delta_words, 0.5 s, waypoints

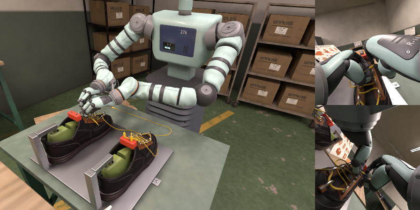R -262 367 564, -29 65 -70, -9 -74 -66, 0, tips 15 31 90, 16 45 91, 6 37 56. L -249 379 556, -70 71 -9, 33 44 84, 0, tips 15 -32 90, 16 -45 91, 6 -37 55. Base. Camera 491, 3 50 86, 100 -6 0

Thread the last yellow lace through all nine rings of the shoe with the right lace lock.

R right 2 up 5 away 6 tipnear 7 ccw 6 tipright 14 open 5t500496501i499507500m500500506 L right 15 up 6 near 5 tipnear 9 ccw 6 tipright 13t501489495i502510493m500500498 B500500500
